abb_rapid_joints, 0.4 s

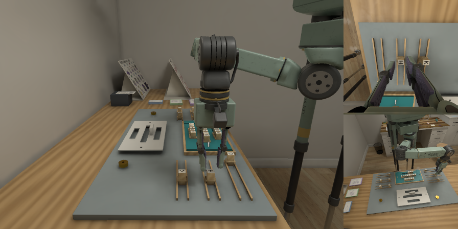R joints 39 104 -85 115 -75 89 -1, 633 150 82, 0 0 -100, 98 -22 0, 28. Torso joints 617. Base. Camera 811 582 340, -18 -94 -30, -98 19 -2
MoveAbsJ [39.1,104.3,-84.6,115.5,-74.8,88.9,-0.7], vmax, fine, tool0;
g_MoveTo 28.4;
Set_torso [616.9];
Set_base [0.0,0.0,0.0];

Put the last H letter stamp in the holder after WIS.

MoveAbsJ [39.3,104.0,-84.8,115.8,-75.3,88.5,-0.7], vmax, fine, tool0;
Set_base [-0.2,0.1,0.0];
